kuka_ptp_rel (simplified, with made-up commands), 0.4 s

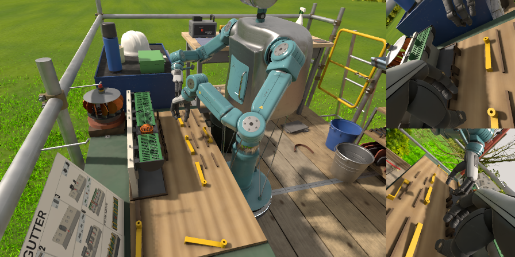R joints 29 49 -35 120 81 -57 -34, 398 -127 906, 7 25 -97, 26 93 25, 33, tips 15 23 124, 24 71 125, 6 70 125. L joints 47 34 -53 118 47 -79 10, 428 81 897, -2 9 -100, -60 80 8, 33, tips 15 -23 124, 24 -70 125, 7 -71 125. Torso joints 312. Base. Camera 619 960 1456, -23 -79 -57, -97 25 4

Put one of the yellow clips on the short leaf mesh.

R: GRIP(32.7)
L: PTP_REL {A1 -2.65, A2 2.00, A3 -4.50, A4 -3.42, A5 4.92, A6 7.07, A7 -17.17}
L: GRIP(32.4)
